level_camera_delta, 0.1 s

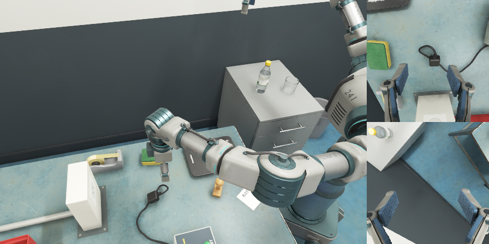R 278 454 1096, 0 100 0, -44 0 -90, 96. L -49 722 477, 2 100 0, 11 0 -99, 66. Base. Camera 1650, 1 72 69, 100 -2 0

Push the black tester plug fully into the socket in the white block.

R500500500 L477540486500493501499
